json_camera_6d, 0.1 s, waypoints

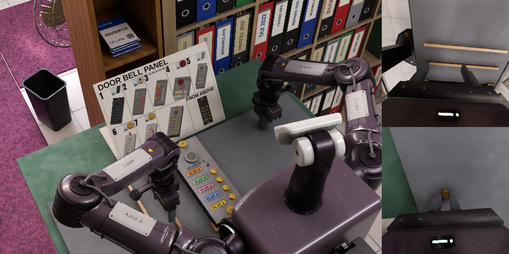R 260 -13 1844, -1 64 77, 50 67 -55, 19. L -78 235 1523, 0 64 77, -51 -66 55, 80. Base. Camera 1441, 0 -64 -77
{"right": {"position": [0.260, -0.013, 1.844], "rotation": [0.864, -0.384, 0.325, 0.503, 0.666, -0.551], "gripper": 0.019}, "left": {"position": [-0.078, 0.235, 1.523], "rotation": [-0.863, 0.388, -0.324, -0.506, -0.663, 0.552], "gripper": 0.080}, "base": [0.000, 0.000, 0.000]}

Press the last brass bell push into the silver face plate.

{"right": {"position": [0.260, -0.013, 1.844], "rotation": [0.866, -0.384, 0.321, 0.501, 0.666, -0.553], "gripper": 0.000}, "left": {"position": [-0.079, 0.236, 1.523], "rotation": [-0.864, 0.389, -0.320, -0.504, -0.664, 0.553], "gripper": 0.080}, "base": [0.000, 0.000, 0.000]}
